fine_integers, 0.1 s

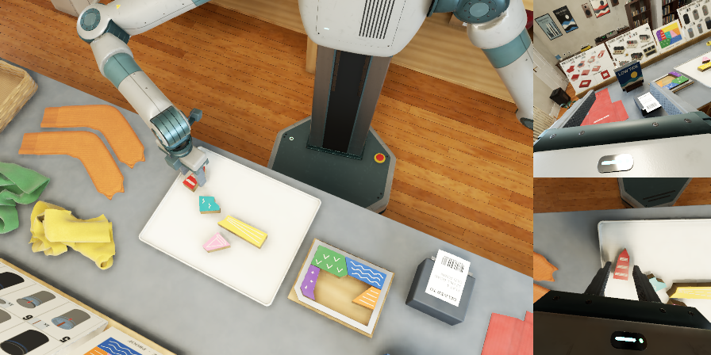R 469 -346 39, -1 0 -100, 36 93 0, 51. L 453 482 342, 88 -35 -33, -42 -89 -19, 128. Base. Camera 905 39 1115, -40 -16 -90, -27 96 -4
46860,-34615,3941,-5695,-30826,58,5087,45329,48249,34192,23825,-7030,17527,12800,0,0,0

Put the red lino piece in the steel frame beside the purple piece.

46850,-34616,3559,-5699,-30845,56,5087,45311,48250,34201,23813,-7032,17544,12800,1,2,-1
